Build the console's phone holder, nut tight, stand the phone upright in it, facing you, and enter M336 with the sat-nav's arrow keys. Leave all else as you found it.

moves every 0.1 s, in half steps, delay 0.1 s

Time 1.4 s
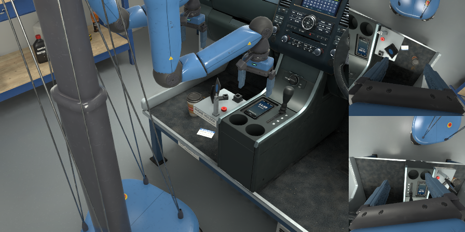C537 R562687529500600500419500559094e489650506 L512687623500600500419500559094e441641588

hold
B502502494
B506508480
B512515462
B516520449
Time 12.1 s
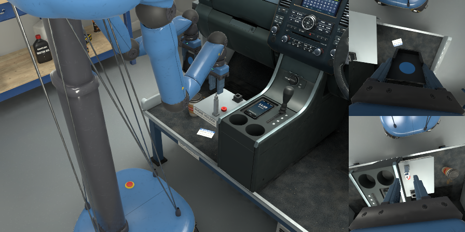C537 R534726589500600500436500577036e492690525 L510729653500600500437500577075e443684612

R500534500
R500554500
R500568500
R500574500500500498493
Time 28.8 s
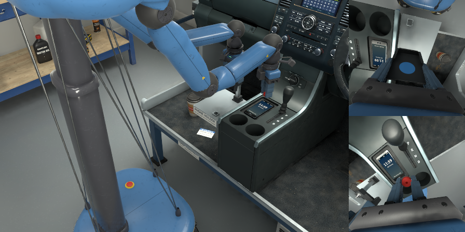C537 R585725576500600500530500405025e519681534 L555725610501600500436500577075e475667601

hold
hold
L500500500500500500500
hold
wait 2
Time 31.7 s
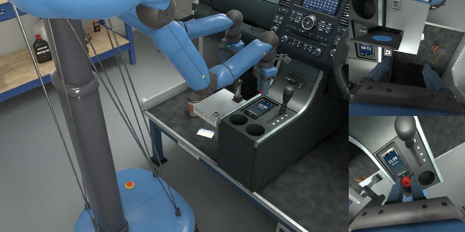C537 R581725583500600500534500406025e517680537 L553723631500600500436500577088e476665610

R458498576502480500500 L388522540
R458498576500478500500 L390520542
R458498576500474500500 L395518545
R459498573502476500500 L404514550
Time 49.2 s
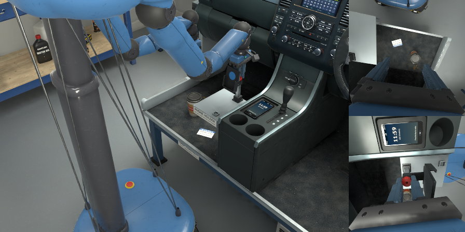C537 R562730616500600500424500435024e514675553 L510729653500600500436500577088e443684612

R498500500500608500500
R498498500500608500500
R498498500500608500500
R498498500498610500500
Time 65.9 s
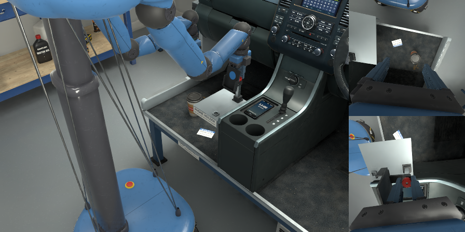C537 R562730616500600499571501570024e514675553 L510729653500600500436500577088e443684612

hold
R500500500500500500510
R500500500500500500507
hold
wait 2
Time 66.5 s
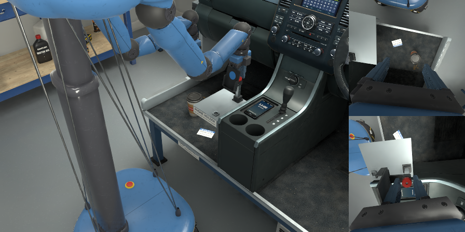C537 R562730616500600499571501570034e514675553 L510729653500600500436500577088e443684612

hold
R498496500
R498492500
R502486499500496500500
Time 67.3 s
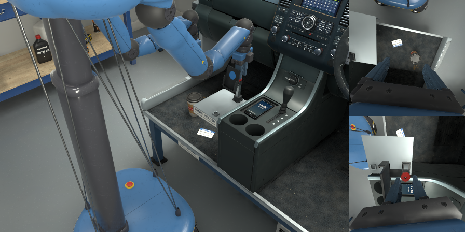C537 R566725614500600499550501586031e516674553 L510729653500600500436500577088e443684612

R539502474500410500500
R541514466500406500525
R542530459500404502500
R544548453500406502517
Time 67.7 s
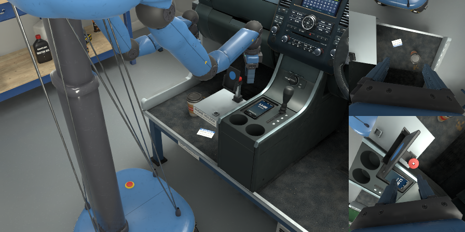C537 R574727609500600499491501600056e519674551 L510729653500600500436500577088e443684612

R543566448500414500500
R539578447500430500500
R531578456500460498500
R519566470500486498500
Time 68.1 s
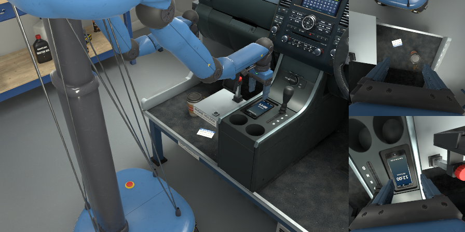C537 R584745597499600499437500578070e524674546 L510729653500600500436500577088e443684612

R508542485
R503518497
hold
R500500500
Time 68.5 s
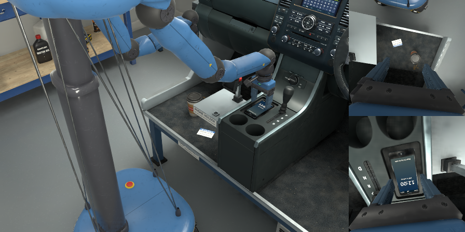C537 R585751595500600499436500577070e525673546 L510729653500600500436500577088e443684612

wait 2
R500500500
R500504500
R500506500502500500500
R500508500
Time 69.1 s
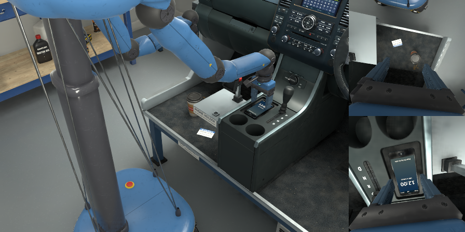C537 R585751595500600499436500577070e525673546 L510729653500600500436500577088e443684612

R500510498
R502508499
R502508500
R500510500
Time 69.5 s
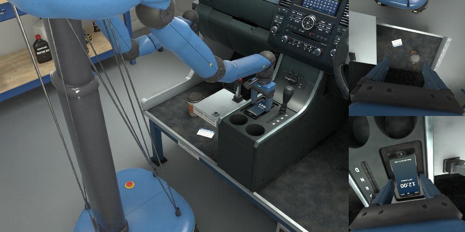C537 R585754594500600500436500577070e526672546 L510729653500600500436500577088e443684612

R498510500
R498510500
R500508500
R500506500
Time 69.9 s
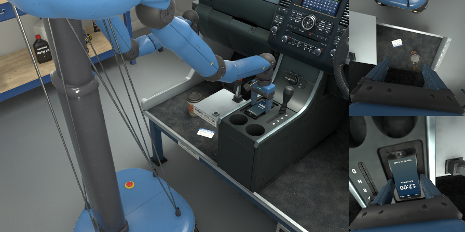C537 R585756595500600500436500577070e526672547 L510729653500600500436500577088e443684612

R500504500
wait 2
R500500500500500500460
R500500500500500500460
R500498500500500500460
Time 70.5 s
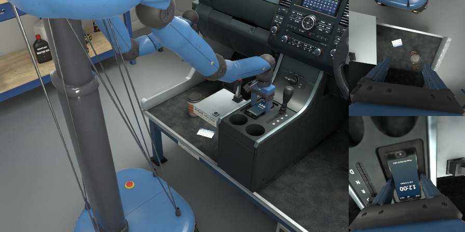C537 R585757595500600500436500577070e527671547 L510729653500600500436500577088e443684612

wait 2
R498500500500500500490
R498500500500500500490
R500500500500500500490
hold
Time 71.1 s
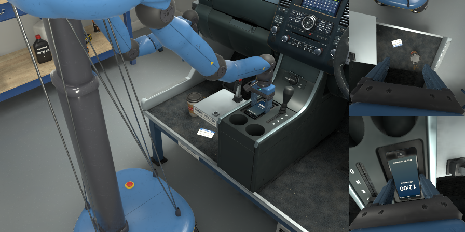C537 R585757595500600500436500577067e527671547 L510729653500600500436500577088e443684612

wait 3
R500494500
R499482498
R499460498
R497442497502500499500
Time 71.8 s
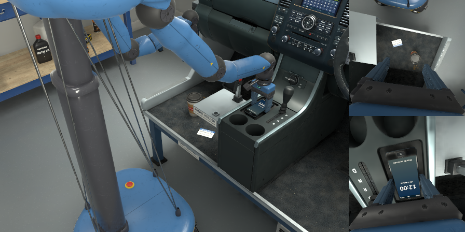C537 R585752594500600500436500577067e525673545 L510729653499600500436500577088e443684612

R491428496506500491500
R484424490512500484500
R480424487517500479500
R474426488522500474500
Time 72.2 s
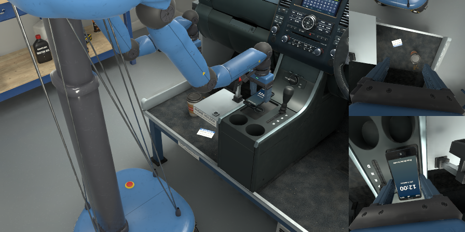C537 R582736593511599509436500577067e514682537 L510729653500600500436500577088e443684612

R470426487526502467500
R463422489532502458500
R454414495543500448500
R449414509548500441500
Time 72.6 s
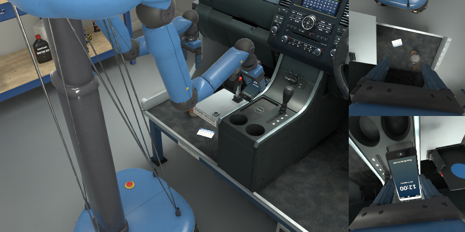C537 R576721591535589529437500577067e500688526 L510729653499600500436500577088e443684612

R446420522549500438500
R451434534546500443500
R459452542540500450500
R462466547535500457500
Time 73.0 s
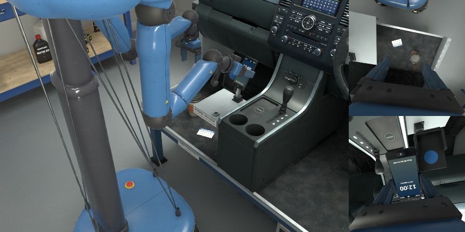C537 R564704597569547555438500578067e476690502 L509729653500600500436500577088e443684612

R463478553529498464500
R463486561523498470500
R471492553517498481500
R486498532
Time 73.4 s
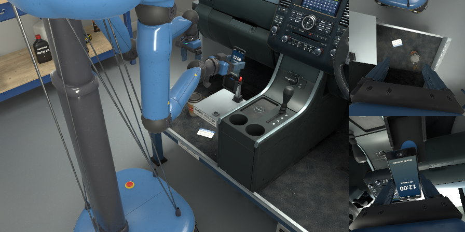C537 R556701609576520562437500578067e478690500 L510729653500600500436500577088e443684612

R497502514
hold
hold
hold
hold
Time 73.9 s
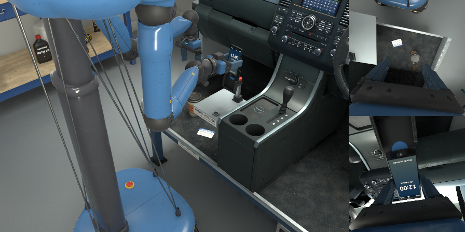C537 R556702610576520562437499577067e478690501 L510729653500600500436500577088e443684612

hold
R502502500500500498500
R504506501
R502508500
R500510500
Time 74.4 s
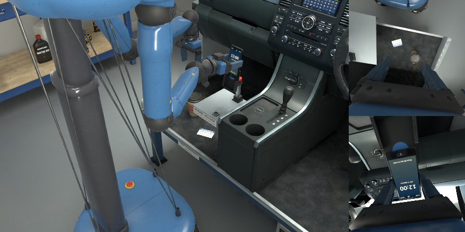C537 R556703611576519562437500577067e478691501 L510729653500600500436500577088e443684612

R498510500498498500500
R498510500
R498510500
R499510498
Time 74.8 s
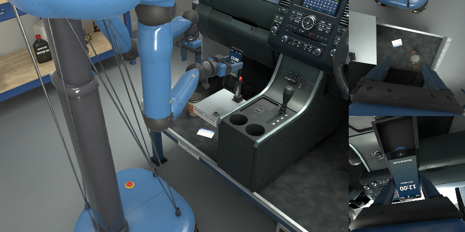C537 R556705611575520563436501577067e478691501 L510729653500600500436500577088e443684612

R499510498
R499510498
R498510500
R498510500
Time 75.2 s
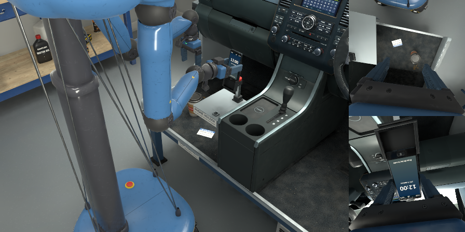C537 R556707610575520563436501577067e478690501 L510729653500600500436500577088e443684612

R498508500
R499510498
R499510498
R499510498
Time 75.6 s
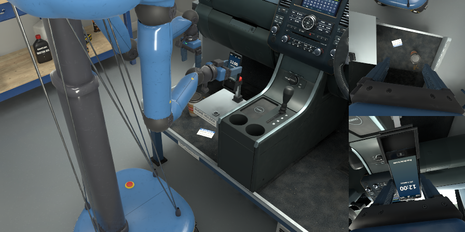C537 R555710610575520563436501577067e478690501 L510729653500600500436500577088e443684612

R498510500
R498510500
R498508500
R499508498
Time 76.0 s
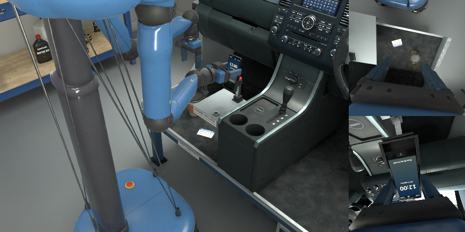C537 R555712610575520563436501577067e478690501 L510729653500600500436500577088e443684612

R499510498
R499510498
R498510500
R498508500
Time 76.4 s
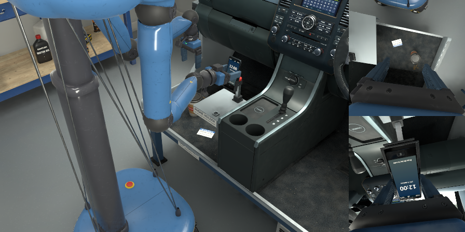C537 R555715609575520563436501577067e478690500 L510729653500600500436500577088e443684612

R498506500
R498504500
hold
R500504500500500500500
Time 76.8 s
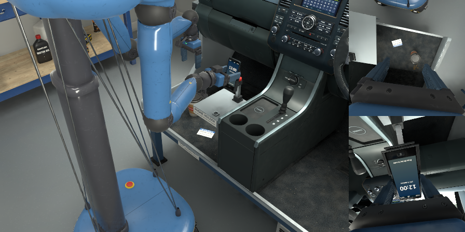C537 R554716609576519563436500577067e478690500 L510729653500600500436500577088e443684612

hold
hold
R500500500500500500500
hold
hold
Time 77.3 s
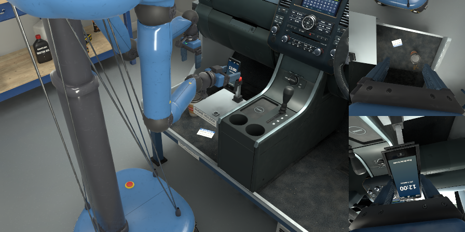C537 R554716609576519563436500577067e478690500 L510729653500600500436500577088e443684612

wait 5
R500500500500500500514
hold
hold
hold
hold
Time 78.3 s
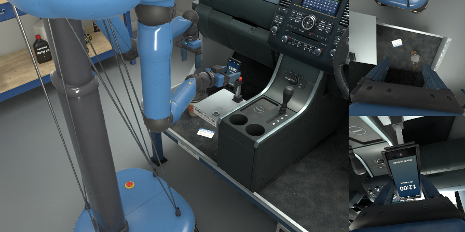C537 R554716609576519563436500577067e478690500 L510729653500600500436500577088e443684612

hold
hold
R497498497
R493500494
R487492487500502502500
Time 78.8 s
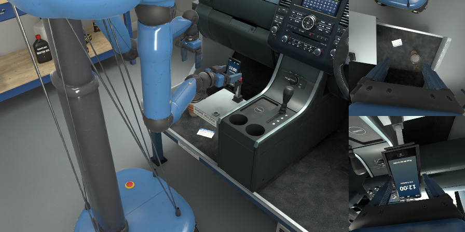C537 R554716609576519563436500577081e478690500 L510729653500600500436500577088e443684612

R482478479501504502489
R491456475513516513500
R506434473527534527460
R524424475535548535460
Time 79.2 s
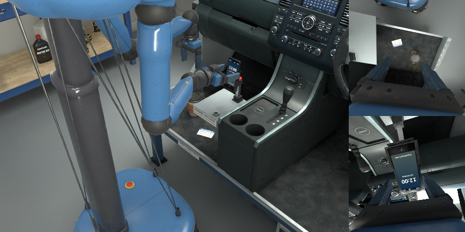C537 R551711605578520559441494581080e477690496 L510729653500600500436500577088e443684612

R542422479542556541460
R561428483543558543460
R578434489543558545464
R591442496541556542500
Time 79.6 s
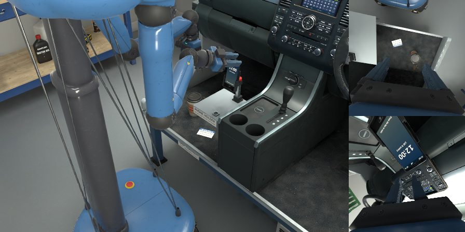C537 R562693600589535529490452587015e484691513 L510729653500600500436500577088e443684612

R600452503537550537500
R604460510534544532500
R606464514530540530500
R605466516525536526500
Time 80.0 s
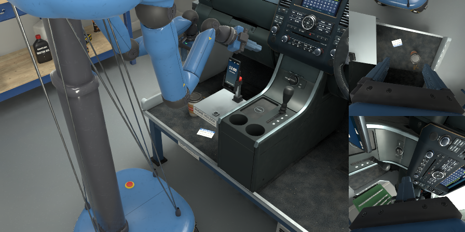C537 R582684601585552511531435569000e495688532 L510729653500600500436500577088e443684612

R604466520523532524500
R603466524520526519500
R602464528517522516500
R592466528511516513500
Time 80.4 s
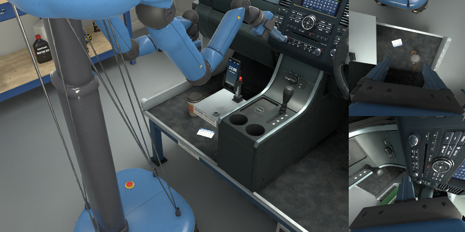C537 R608676606574567501560433544000e521671554 L510729653500600500436500577088e443684612

R579468524507508506500
R555476519504502501500
R528486511
R509496504
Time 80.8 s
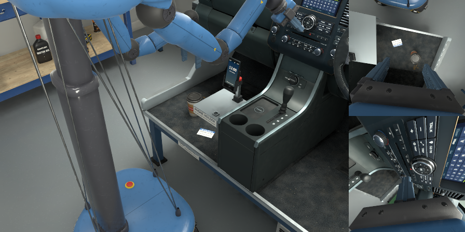C537 R623669611571571499566434536000e531661559 L510729653500600500436500577088e443684612

hold
hold
hold
R510504511500500502500
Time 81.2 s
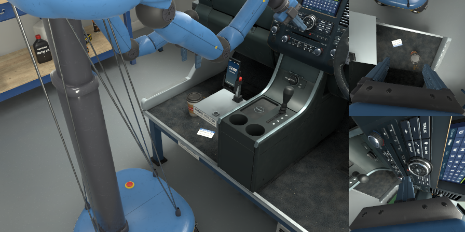C537 R624669611571570500565434537000e531661559 L510729653500600500436500577088e443684612

R520508521
R520508519
R517508516
R514506511
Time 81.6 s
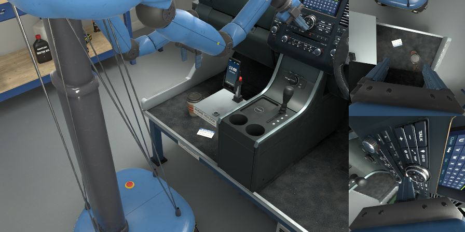C537 R628671615570571499566435537000e534656562 L510729653500600500436500577088e443684612

R510502509
R500498500
R494494492
R499498498
